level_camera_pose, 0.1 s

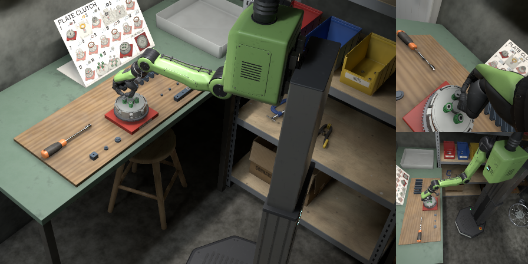R -230 1352 1613, 0 100 0, -91 0 42, 0, tips 16 37 106, 19 53 108, 7 44 73, -10 41 65. Base. Camera 2317, 3 69 73, 100 -4 0
R442838653500600500409500542000t500500500i500500500m500500500r500500500 B500500500

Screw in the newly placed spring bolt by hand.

Rt504497500i500504501r500500499
